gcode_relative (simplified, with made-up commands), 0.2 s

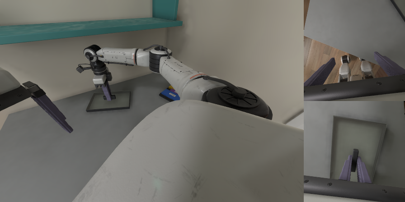R 569 -383 34, 0 0 -100, 57 -82 0, 16. L 371 -34 225, 0 0 -100, 0 -100 0, 128. Base. Head -62 43. Camera 109 -73 456, 35 -65 -68, -88 -47 0

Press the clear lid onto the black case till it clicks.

T1 G91 G1 X0.0 Y0.0 Z6.9 A0.0 B0.0 C0.0 S9.6
